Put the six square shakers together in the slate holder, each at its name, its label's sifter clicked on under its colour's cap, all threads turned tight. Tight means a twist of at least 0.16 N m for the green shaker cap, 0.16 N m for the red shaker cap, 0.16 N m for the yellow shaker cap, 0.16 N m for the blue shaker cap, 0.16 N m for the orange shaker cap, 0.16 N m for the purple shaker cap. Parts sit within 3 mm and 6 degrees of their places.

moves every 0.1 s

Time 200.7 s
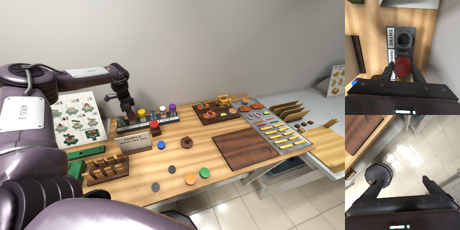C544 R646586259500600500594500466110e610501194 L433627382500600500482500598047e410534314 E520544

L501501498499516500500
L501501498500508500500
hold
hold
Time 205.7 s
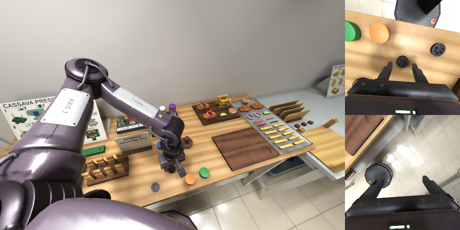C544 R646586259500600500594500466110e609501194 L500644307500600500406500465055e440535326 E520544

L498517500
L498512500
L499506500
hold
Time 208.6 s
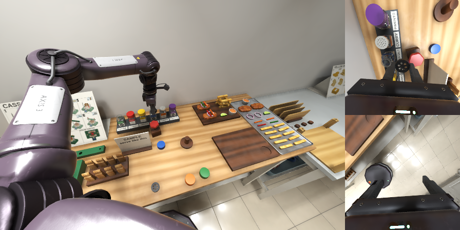C544 R646586259500600500594500466110e610501194 L471614381500600499513499401038e429528322 E520544

L486512534501486501500
L491517521501491500500
L495515509
L497510502501499500500
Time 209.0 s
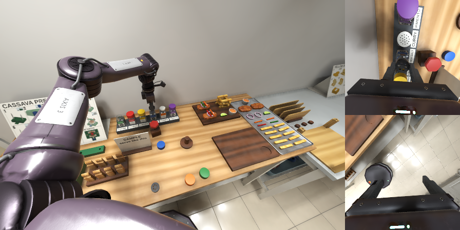C544 R646586258500600500594500466110e609501193 L466620391500600500527500404038e436534324 E520544

hold
L499501499500500500500
hold
hold
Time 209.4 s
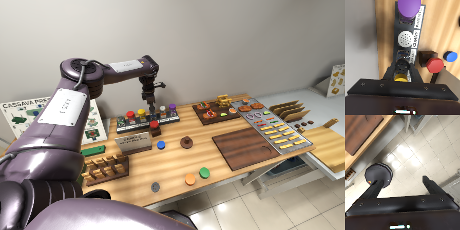C544 R646586258500600500594500466110e609501193 L466621392500600500528500404038e437535325 E520544

L499499498
hold
hold
hold
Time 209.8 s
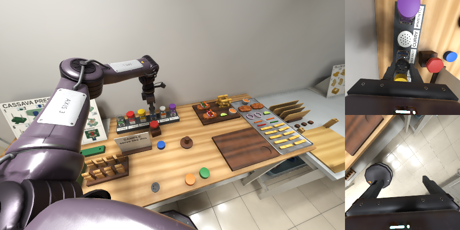C544 R646586258500600500594500466110e609501193 L466621392500600500528500404038e437534325 E520544

L499503499
L499506499
L499508498
L499508498
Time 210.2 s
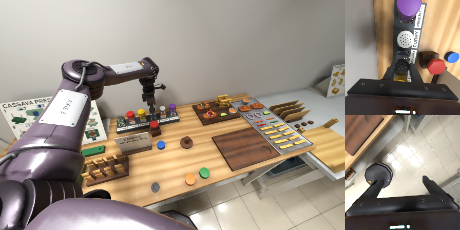C544 R646586258500600500594500466110e609501193 L466624391500600500528500404038e437536325 E520544

L498509499
L499509499
L499513498
L499516499
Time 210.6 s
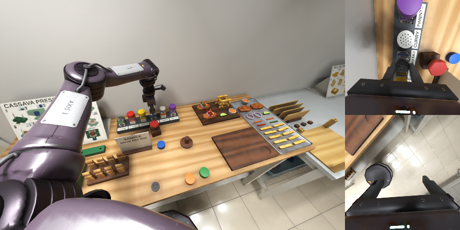C544 R646586259500600500594500466110e609501195 L466625393500600501528501404038e437537327 E520544

hold
hold
L498508499
L498501498
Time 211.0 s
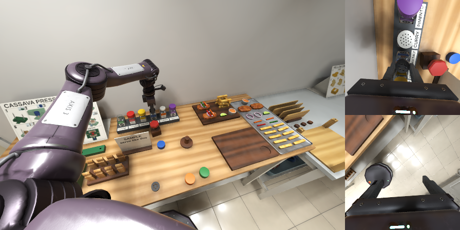C544 R646586259500600500594500466110e610501195 L466625393500600500528500404038e438537327 E520544

L499495498e501494499
L499490498e503492499
L499489497
hold
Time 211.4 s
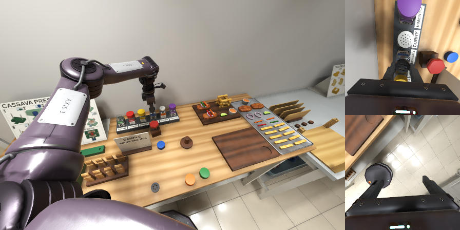C544 R646586258500600500594500466110e609501193 L466622391500600500528500404038e437534325 E520544

hold
hold
hold
L499505499
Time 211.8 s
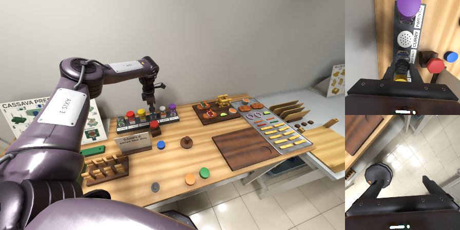C544 R646586258500600500594500466110e609501193 L466622392500600500528500404038e437534325 E520544

L499509499
L499508499
L499505498
hold
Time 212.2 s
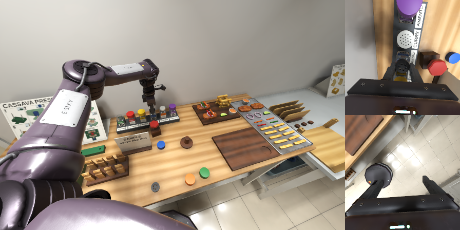C544 R646586259500600500594500466110e609501194 L467625392500600500528500404038e437536325 E520544

L498503499
hold
hold
L499503499500500500524
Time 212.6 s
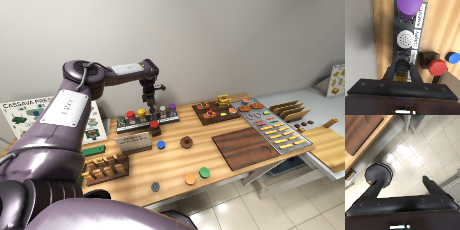C544 R646586259500600500594500466110e609501194 L466625392500600500528500404038e437536326 E520544

hold
hold
hold
hold
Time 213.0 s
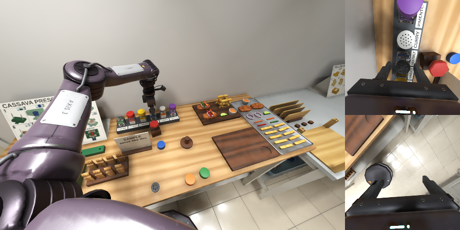C544 R646586259500600500594500466110e609501193 L466626392500600500528500404062e437536325 E520544

hold
L498496498
L498485498
L500473495
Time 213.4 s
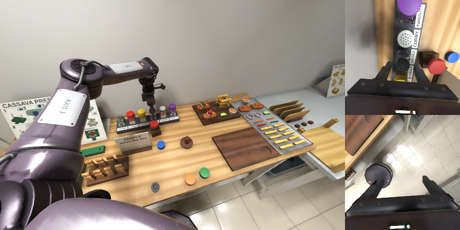C544 R646586258500600500594500466110e609501193 L466621391500600500528500404062e437535325 E520544

L506470480500498500500
L512476462500496500500
L515486449500494500500e473483488
L517495442499492500500e476487488
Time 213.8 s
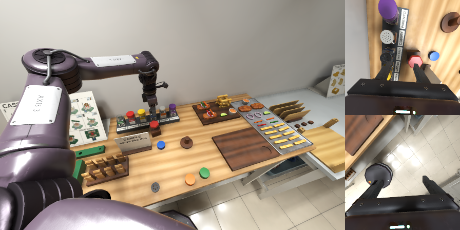C544 R646586258500600500594500466110e609501193 L472613374500600501534501406062e426528320 E520544

L519499439499491500500e480494490
L520501440499491500500e487493492
L519509442499492500500e492496495
L517519446499492500500e497504500
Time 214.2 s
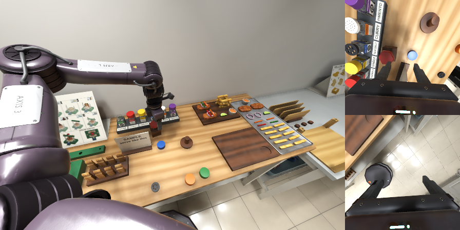C544 R646586259500600500594500466110e609501194 L481615349499600501546501411062e418524316 E520544

L512534461499493499500e502514506
L506546478500496499500e506524510
L501547490499498500500
L499539497
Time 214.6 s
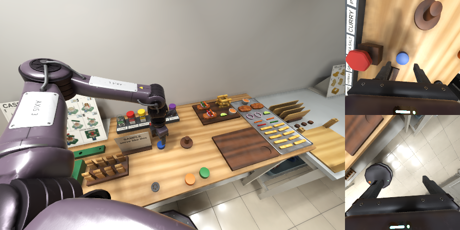C544 R646586259500600500594500466110e610501194 L484634341499600499551500414062e420533320 E520544

L499527500
L499517499
L499507499501500499500
hold
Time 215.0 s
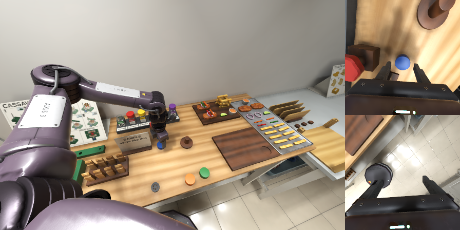C544 R646586259500600500594500466110e609501194 L484640341500600500551500414062e421537321 E520544

L499500499
hold
hold
hold
L498510498
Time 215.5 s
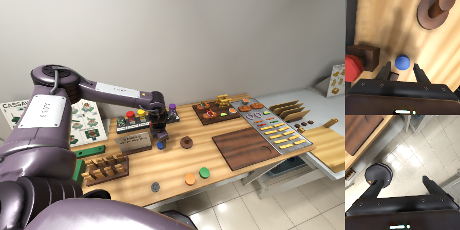C544 R646586259500600500594500466110e609501194 L484641341500600500551500414062e421537321 E520544

L498520498
L498520499
L498514499
L499507499
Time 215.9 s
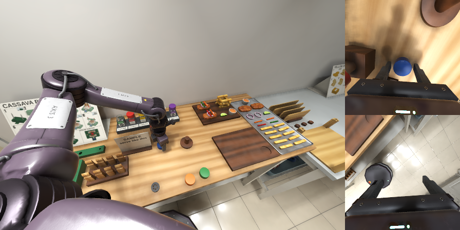C544 R646586259500600500594500466110e609501194 L484649340500600500551500414062e422541322 E520544

hold
hold
L499499499500500500482
hold
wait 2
